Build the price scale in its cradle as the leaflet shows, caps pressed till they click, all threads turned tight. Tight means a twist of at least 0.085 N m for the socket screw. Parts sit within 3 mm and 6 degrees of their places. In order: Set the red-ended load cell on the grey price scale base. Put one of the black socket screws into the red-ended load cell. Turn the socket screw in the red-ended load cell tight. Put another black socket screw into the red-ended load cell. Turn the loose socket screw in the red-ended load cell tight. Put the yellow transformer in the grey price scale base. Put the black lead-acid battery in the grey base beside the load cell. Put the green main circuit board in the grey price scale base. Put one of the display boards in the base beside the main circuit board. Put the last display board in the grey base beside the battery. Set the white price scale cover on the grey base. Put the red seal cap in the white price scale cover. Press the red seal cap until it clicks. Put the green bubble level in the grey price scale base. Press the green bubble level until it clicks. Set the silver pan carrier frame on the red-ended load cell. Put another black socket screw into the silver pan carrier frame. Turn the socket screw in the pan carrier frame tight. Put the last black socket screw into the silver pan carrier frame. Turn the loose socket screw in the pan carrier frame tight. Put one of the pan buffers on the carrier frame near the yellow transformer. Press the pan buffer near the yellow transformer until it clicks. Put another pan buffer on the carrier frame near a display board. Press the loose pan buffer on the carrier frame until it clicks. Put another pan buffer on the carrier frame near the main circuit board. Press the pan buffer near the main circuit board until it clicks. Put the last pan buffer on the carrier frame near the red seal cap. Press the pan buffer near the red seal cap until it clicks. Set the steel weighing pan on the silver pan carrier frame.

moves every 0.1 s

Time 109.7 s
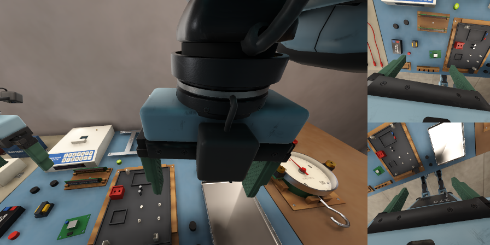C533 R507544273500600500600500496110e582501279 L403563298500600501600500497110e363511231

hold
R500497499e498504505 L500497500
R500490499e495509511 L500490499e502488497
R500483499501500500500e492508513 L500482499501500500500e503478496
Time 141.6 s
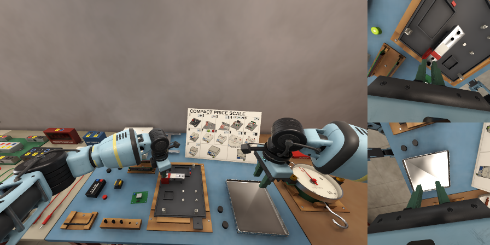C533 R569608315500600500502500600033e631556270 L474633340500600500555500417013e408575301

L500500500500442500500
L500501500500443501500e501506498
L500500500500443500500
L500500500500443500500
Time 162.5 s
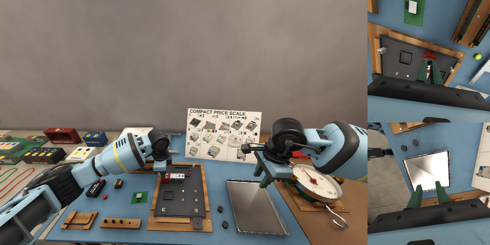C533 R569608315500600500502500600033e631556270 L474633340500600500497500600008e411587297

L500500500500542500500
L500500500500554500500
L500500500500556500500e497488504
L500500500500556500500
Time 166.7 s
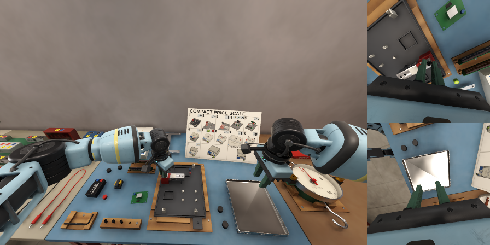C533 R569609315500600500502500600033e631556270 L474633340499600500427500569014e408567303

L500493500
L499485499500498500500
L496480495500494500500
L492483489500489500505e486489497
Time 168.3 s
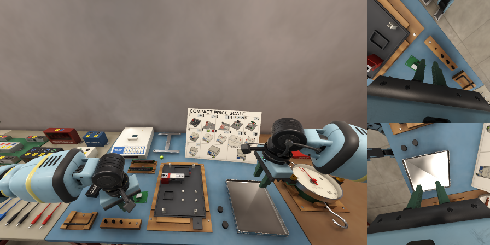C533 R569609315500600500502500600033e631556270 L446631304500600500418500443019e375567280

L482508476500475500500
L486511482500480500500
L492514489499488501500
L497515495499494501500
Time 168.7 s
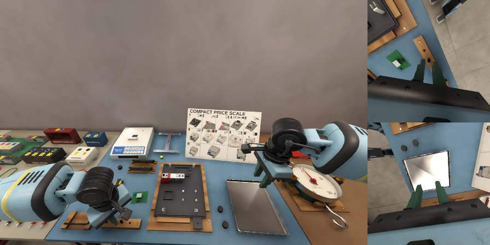C533 R569608315500600500502500600033e631556270 L441636297500600500435500424019e369568272

L499510499500498500500
hold
hold
L500500500
hold
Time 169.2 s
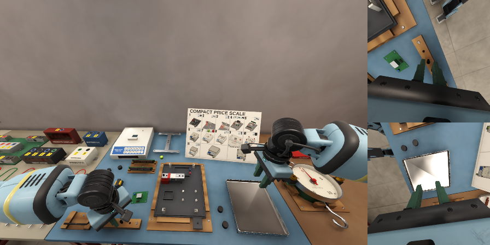C533 R569608315500600500502500600033e631556270 L440638297500600500436500423019e369569272

hold
L500504500
L500509500
L500511499
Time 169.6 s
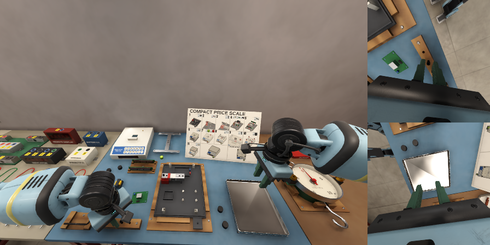C533 R569608315500600500502500600033e631556270 L440641297500600500436500423019e369570272

L500510499
L500506500
hold
L501500500
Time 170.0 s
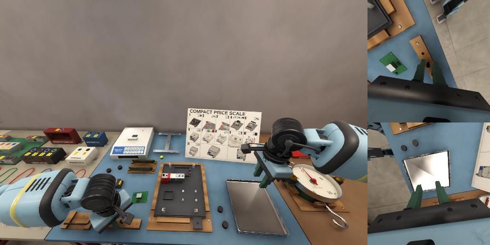C533 R569608315500600500502500600033e631556270 L440643297500600500436500423019e369572271

L501500500500500500481
hold
hold
hold
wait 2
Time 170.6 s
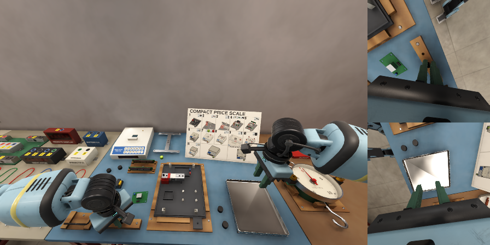C533 R569608315500600500502500600033e631556270 L441643297500600500436500423008e370572272

L500492500
L500484501500499500500
L503475504500496500500e500487505
L508471509500492500500
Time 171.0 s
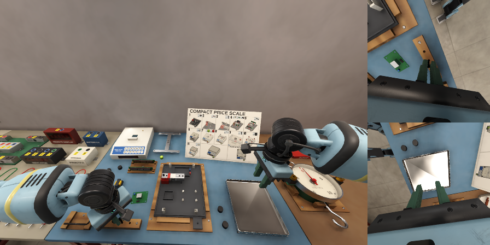C533 R569608315500600500502500600033e631556270 L441638297500600500437500423008e369569272

L517475519500484500500
L524484528499477500500
L529488534499472501500
L531490535500470501500
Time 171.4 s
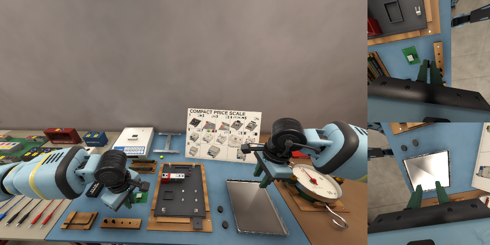C533 R569609315500600500502500600033e631556270 L450628308500600499465499406008e378568283

L531490535501470500500
L531489535501470500500
L531490536500470500500e535497525
L531490536500470500500
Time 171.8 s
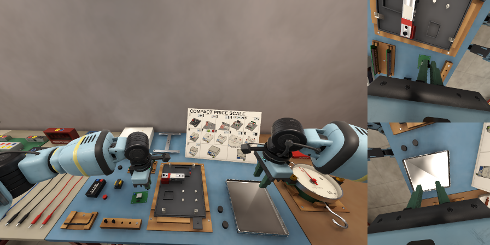C533 R569608315500600500502500600033e631556270 L464623323500600500510500400008e393568295

L531490535501470500500
L529492533501471500500
L524498527500476500500
L518505521500482500500
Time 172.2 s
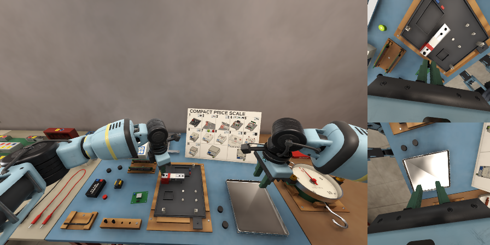C533 R569609315500600500502500600033e631556270 L476620337500600499550499413008e408568302

L510513512501490500500
L504515505501496500500
L501511501
hold
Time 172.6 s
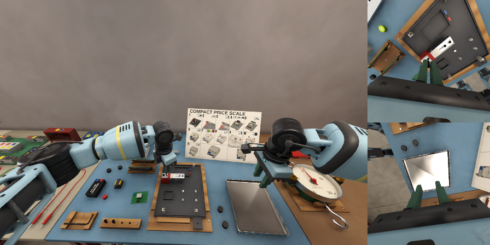C533 R569609315500600500502500600033e631556270 L479625341500600500558500418008e412570303

hold
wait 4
L500500501
L500501501500499500500
L500504501
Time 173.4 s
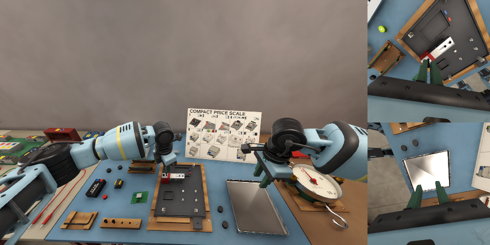C533 R569609315500600500502500600033e631556270 L479625341500600500557500418008e412570303

L500506500
L500507500
L500507500
L500505500
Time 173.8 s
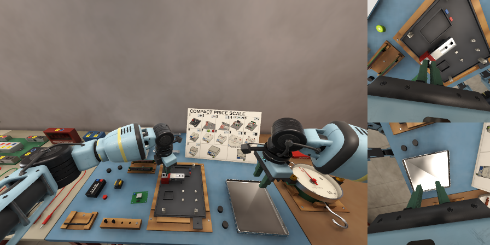C533 R569609315500600500502500600033e631556270 L479628341500600500558500419008e412572303

hold
hold
L500504500
L500509500
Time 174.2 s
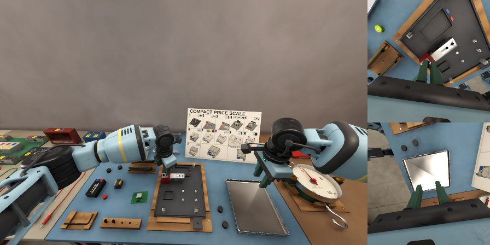C533 R569609315500600500502500600033e631556270 L479630341500600500558500419008e412572303

L500511499
L501510499
L501506500
hold
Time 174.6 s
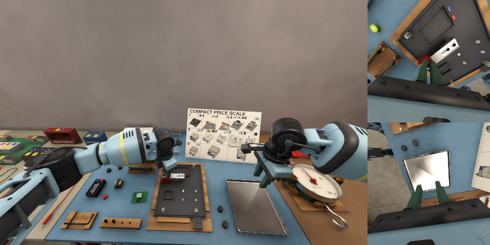C533 R569608315500600500502500600033e631556270 L479633341500600500558500419008e413574303

hold
hold
L500501499500523499504e498495501
L501501498500547499500
L500501498500557500500
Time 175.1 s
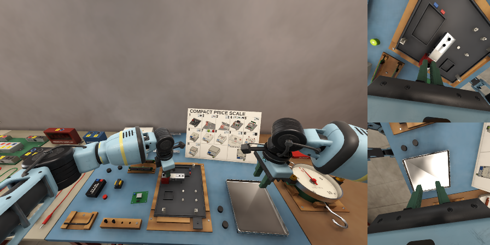C533 R569609315500600500502500600033e631556270 L479633341500600500528500404008e412573303

L500501498500557500500
L499501498500557500500e498493501
L499501498501553499500
L499501499500533500500
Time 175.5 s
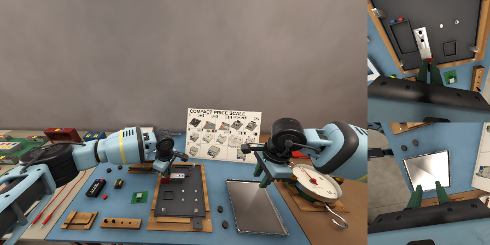C533 R569609315500600500502500600033e631556270 L479633340500600500448500415008e411570303

L500501499500512500500
L500501500
hold
L500501500500499500510
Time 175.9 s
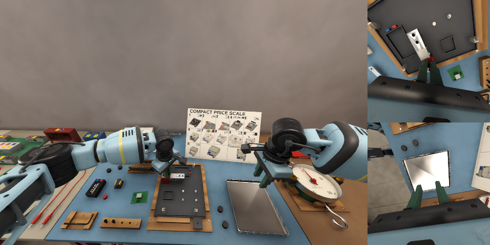C533 R569609315500600500502500600033e631556270 L479633339500600500439500421008e411570303

L500500500500494500505
L500498501500487500500
L501498501500472500500
L501499502500459500500e501502500
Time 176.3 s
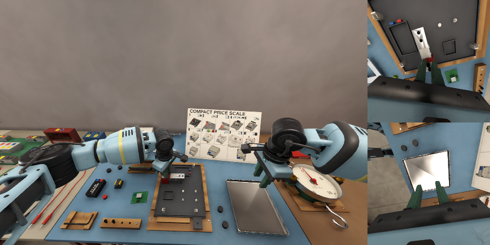C533 R569608315500600500502500600033e631556270 L479633340500600500458500409013e411571303

L500500502500454500500
L500500503500453500500
L500500502499452500500
L500500502499455500500e501503500
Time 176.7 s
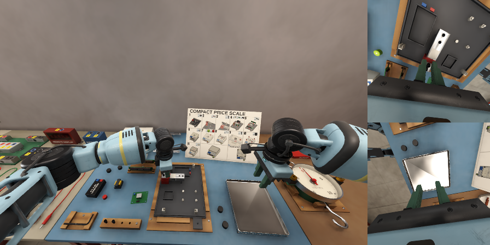C533 R569608315500600500502500600033e631556270 L479632340500600500527500404013e412573303

L499500501500467501500
L500500501500484500493
L501500499500513500500
L500500498500538500500
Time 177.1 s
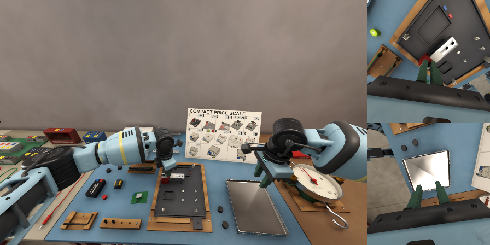C533 R569608315500600500502500600033e631556270 L479632341500600500553500415008e412573303

L500500498500550500500
L500500498500552500497e499493501
L499500498500553500500
L499500498500550499500
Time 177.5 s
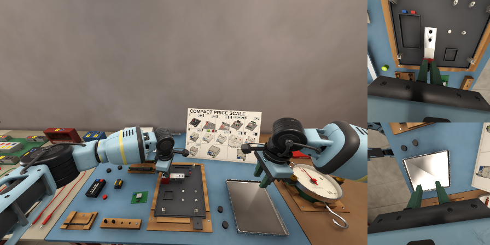C533 R569608315500600500502500600033e631556270 L479632340500600500473500404008e412571303

L499500499500536500500
L499500499500517500506
L500500501500488500500
L501500502500462500500e501501500
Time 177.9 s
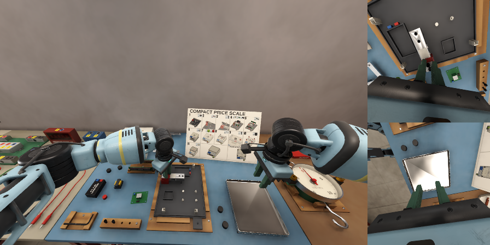C533 R569608315500600500502500600033e631556270 L479632339500600500450500413014e411571303

L501501502500450500500
L500500502500447501500
L500500502500447501500
L500500502500451500500e501503499
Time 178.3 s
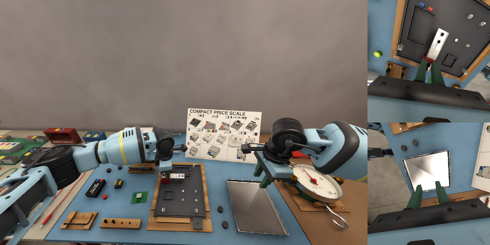C533 R569608315500600500502500600033e631556270 L479632340500600501524501403014e412573303

L499501501500464500500
L499500501500483500493
L500500499500513500500
L501500499500538500500
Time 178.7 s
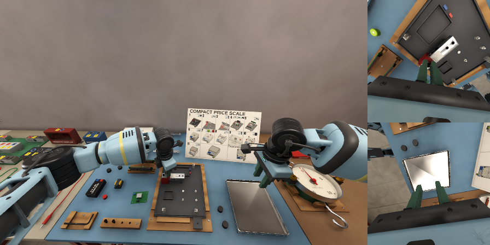C533 R569609315500600500502500600033e631556270 L479633341500600500552500415009e412573303

L501500498500550500500
L501500498500552499497
L500500498500553499500e498493502
L500500498500550500500
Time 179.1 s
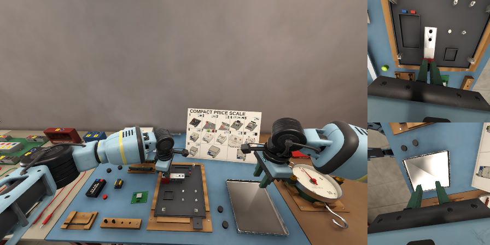C533 R569609315500600500502500600033e631556270 L479633340500600500473500404008e412571303

L499500498500536500500
L500500499500517500506
L500500500500488500500
L501500501500462500500
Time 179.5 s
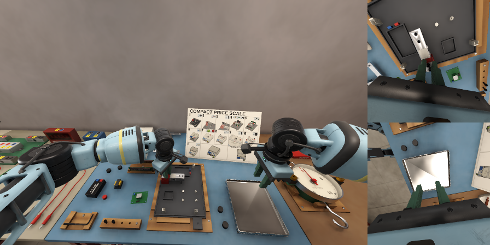C533 R569608315500600500502500600033e631556270 L479632339500600500444500417014e411570303

L500500503500449500500e501503499
L500500503500447500500
L500500503500448500500
L500501502499450501500
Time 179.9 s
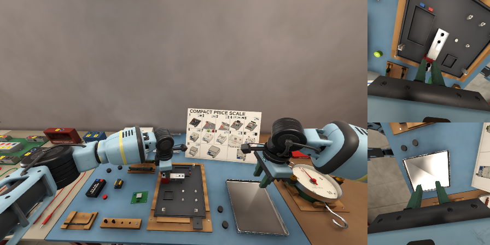C533 R569609315500600500502500600033e631556270 L479633341500600501525500403014e412572303

L500500501499464500500
L500500500500483500493
L499500499500513500500e499495501
L500500498500539500500
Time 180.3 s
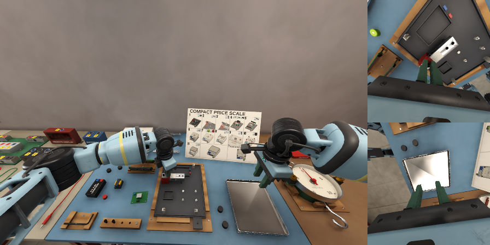C533 R569609315500600500502500600033e631556270 L479633341500600500546500411008e412573303

L500500498500550500500
L500500498501552500497
L499500498501552500500
L499500498500550500500e498493502
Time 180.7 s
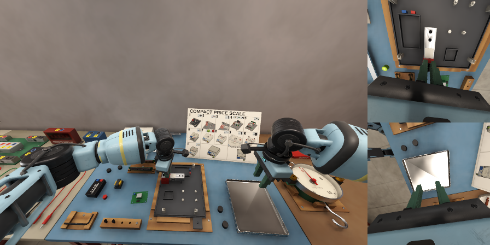C533 R569609315500600500502500600033e631556270 L479633340500600501482501402008e412571303

L499500499500536500500
L499500499500517500506
L500500501500488500500
L500500502500462500500
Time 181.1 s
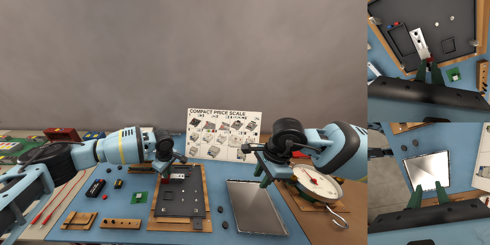C533 R569608315500600500502500600033e631556270 L479632339500600500451500413014e411570303

L501500502500450500500
L501500502499447500500e502503499
L500500502499447500500
L500500502500451500500
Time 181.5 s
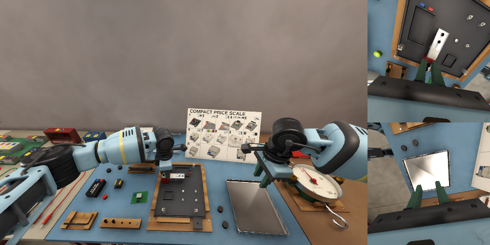C533 R569608315500600500502500600033e631556270 L479632341500600500525500403014e412572303

L500501501500465501500
L500500501500483500493
L500500500500512500500
L500500498500538500500
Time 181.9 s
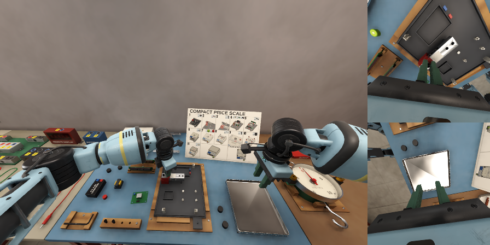C533 R569609315500600500502500600033e631556270 L479633341500600500547500412008e412573303

L500500498500550500500e499492502
L500500498500553500497
L499500498500553500500
L499500498500549500500
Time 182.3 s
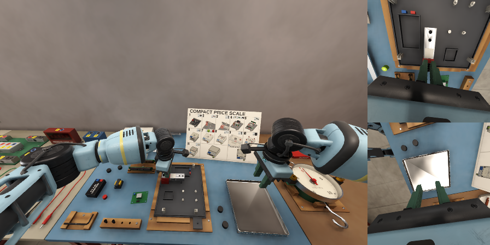C533 R569608315500600500502500600033e631556270 L479633340500600500473500404008e412571303

L499500499500537500500
L499500499500517499506
L500500501500485500500e499499500
L500500502500458500500
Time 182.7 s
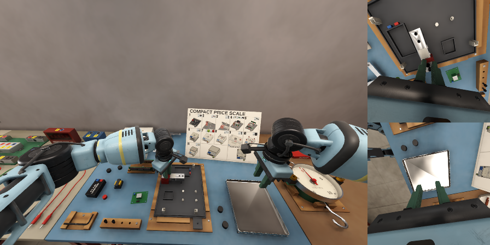C533 R569608315500600500502500600033e631556270 L479633339500600500452500412014e411570303

L501500502500446500500
L500501502500443501500e502505499
L500500503500443501500
L500500503500447500500
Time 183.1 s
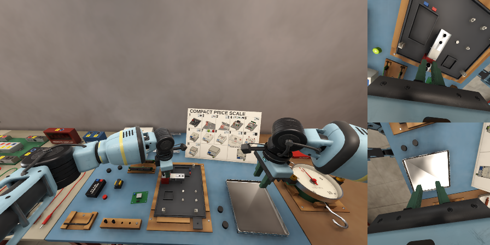C533 R569608315500600500502500600033e631556270 L479633341500600501532501405014e412572303

L500501501499467500500
L500500500500488500500
hold
L499500500500500500500
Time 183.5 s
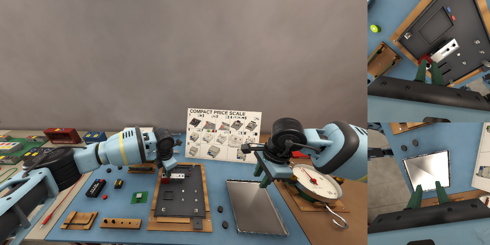C533 R569608315500600500502500600033e631556270 L479633341500600500558500419014e412574302

L499500500500501500493
L500500500500506500500
L501500499500513500500
L501500499500527500500e500494502
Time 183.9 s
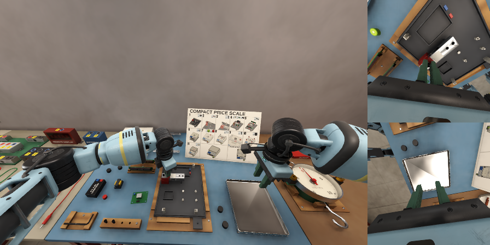C533 R569608315500600500502500600033e631556270 L479633341500600500551500414008e412574303

L501500498500541500500
L500501498500546500497
L500501498500547499500
L500501498500548499500
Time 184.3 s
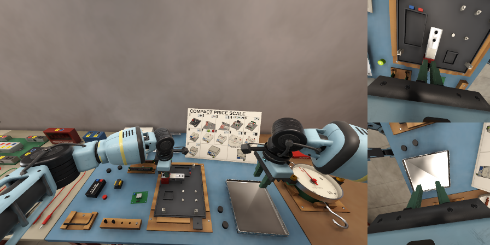C533 R569608315500600500502500600033e631556270 L479633340500600500488500401008e412571303

L500501498500546500500e499493501
L500500498500534500500
L500500499500516500506
L500500500500487500500
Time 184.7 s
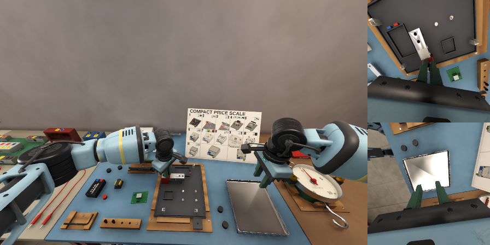C533 R569608315500600500502500600033e631556270 L479633339500600500443500418008e411569303

L501500501500461500500
L501500503500450500500
L500500503500448500500e502504500
L499500503500447500500
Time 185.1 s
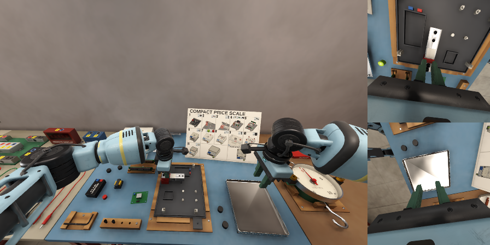C533 R569608315500600500502500600033e631556270 L479633340500600500505500400014e412572303

L499500502500451500500
L500500501499464500500
L500500501499483500493
L500500500500513500500
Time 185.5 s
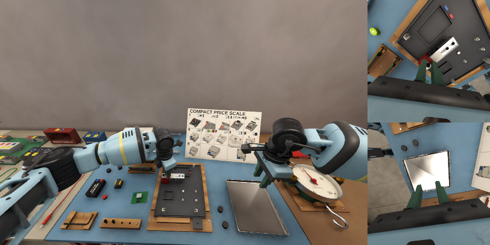C533 R569608315500600500502500600033e631556270 L479633341500600500555500416009e412574302

L501501498501539500500e500493502
L500501498500550500500
L500501498500552500497
L499501498500552500500
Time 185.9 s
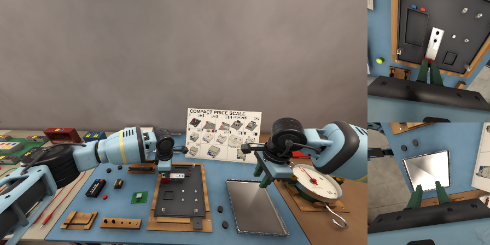C533 R569608315500600500502500600033e631556270 L479633340500600500492500400008e412571303

L499501498500550500500
L499501498500536500500
L499500499500517500506
L500500500500487500500e500498500
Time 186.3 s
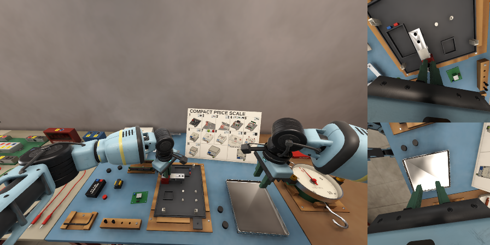C533 R569608315500600500502500600033e631556270 L479633339500600500443500418013e411570303

L501500502500462500500
L501500503500450500500
L501501502500448500500
L500500502500448500500e501504500
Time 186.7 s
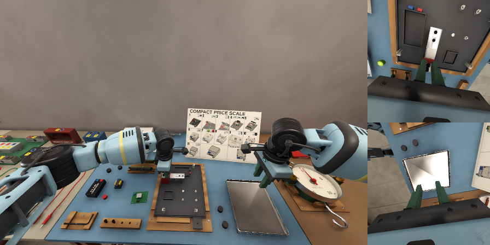C533 R569609315500600500502500600033e631556270 L479633340500600500505500400014e412572303

L499500502500451500500
L499500502500464500500
L500500501500482500493
L501500500500512500500
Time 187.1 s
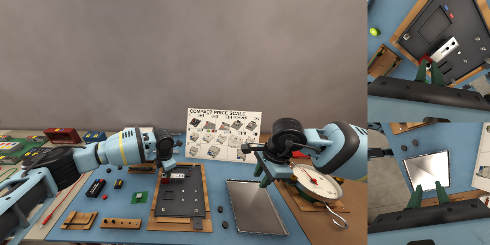C533 R569608315500600500502500600033e631556270 L479633341500600500555500416009e412573303

L501500499500539500500
L501500498500551500500e500492502
L500500498500552500497
L500500498500552500500
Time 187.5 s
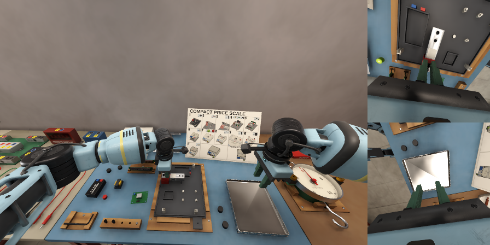C533 R569608315500600500502500600033e631556270 L479633340500600500492500400008e412571303

L500500498500550500500
L500500498500537499500
L500500499500517499505
L500500500500487500500
